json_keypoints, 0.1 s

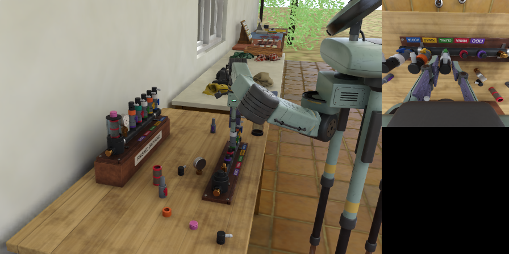R 523 -121 961, -1 0 -100, 14 99 0, 30. Base. Camera 559 1189 1459, 10 -93 -36, -99 -12 2
{"arm": {"points": [523.9, -121.2, 1080.6, 519.6, -146.0, 960.6, 526.8, -96.6, 960.5]}, "base": [0.0, 0.0, 0.000]}

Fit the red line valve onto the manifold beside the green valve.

{"arm": {"points": [523.7, -121.2, 1087.6, 519.3, -148.0, 967.6, 527.1, -94.7, 967.5]}, "base": [0.0, 0.2, 0.000]}
